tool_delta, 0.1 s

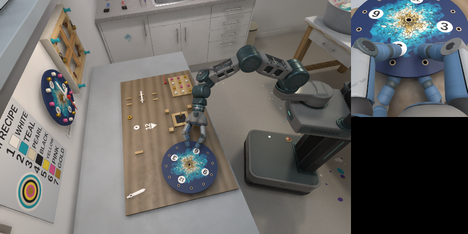R 37 796 476, -19 53 -83, -60 60 53, 41, tips 0 -30 157, 31 0 157, 0 29 157, -29 0 157. Base. Camera 839, -5 77 63, 100 6 0

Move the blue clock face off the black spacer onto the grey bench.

R499500502500500500499t500505500i495500500m500502501r498500501 B500500500
